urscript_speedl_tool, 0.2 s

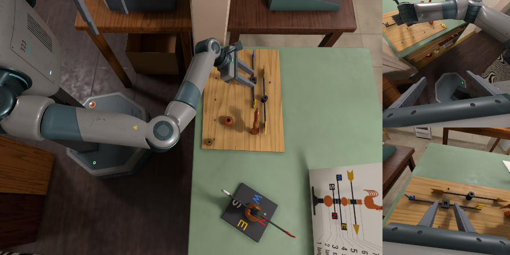R 190 921 496, 68 73 -4, -6 0 -100, 48. L -306 651 577, 13 90 -41, -52 -29 -80, 128. Base. Camera 1780, -6 95 30, 100 6 0

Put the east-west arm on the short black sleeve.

speedl(in_tool([-0.010, 0.002, 0.031, 0.00, 0.00, 0.00]), a=5) # right
rq_move(159) # right
speedl(in_tool([0.000, 0.000, 0.000, 0.00, 0.00, 0.00]), a=5) # left
rq_move(0) # left
set_base([0.000, 0.000, 0.00])
